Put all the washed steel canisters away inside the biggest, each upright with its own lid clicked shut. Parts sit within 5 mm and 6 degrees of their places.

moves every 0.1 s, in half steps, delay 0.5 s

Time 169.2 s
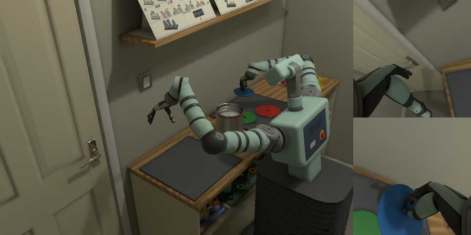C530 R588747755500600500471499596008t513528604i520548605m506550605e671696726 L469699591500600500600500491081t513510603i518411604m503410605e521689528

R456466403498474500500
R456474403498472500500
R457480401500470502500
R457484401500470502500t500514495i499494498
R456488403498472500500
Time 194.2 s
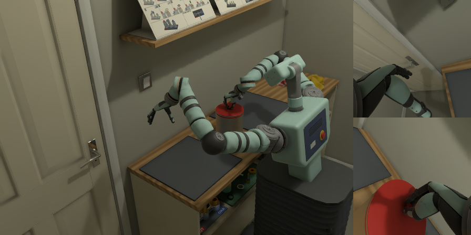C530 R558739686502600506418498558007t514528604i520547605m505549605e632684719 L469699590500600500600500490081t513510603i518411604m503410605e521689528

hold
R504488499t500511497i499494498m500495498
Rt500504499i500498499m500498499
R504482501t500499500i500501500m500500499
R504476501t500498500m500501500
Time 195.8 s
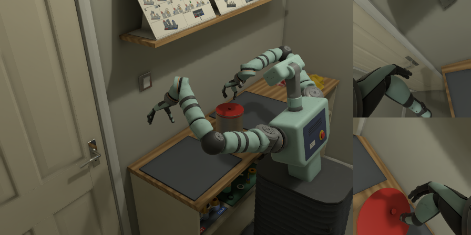C530 R558722686503600506418499558043t513511604i520567606m506567606e636676715 L469699590500600500600500490081t513510603i518411604m503410605e521689528

Ri500504499
hold
hold
hold
hold
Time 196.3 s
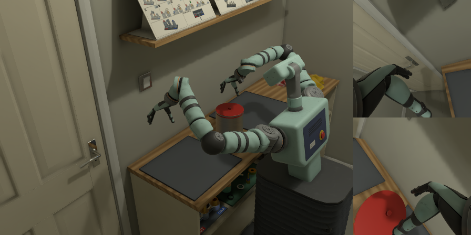C530 R558717686503600506418499558080t513490603i520586605m506588605e637674714 L469699590500600500600500490081t513510603i518411604m503410605e521689528

hold
hold
hold
hold
hold
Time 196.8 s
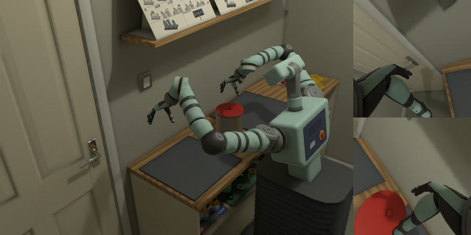C530 R558717686503600506418499558080t513489603i520588605m506590605e637674714 L469699590500600500600500491081t513510603i518411604m503410605e521689528

hold
hold
hold
hold
hold
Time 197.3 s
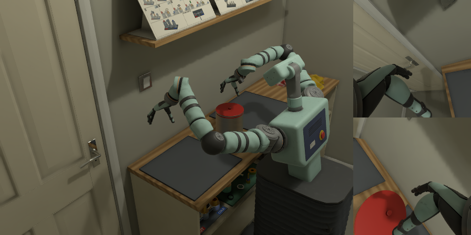C530 R558717686503600506418499558080t513489603i520588605m506590605e637674714 L469699590500600500600500490081t513510603i518411604m503410605e521689528

done
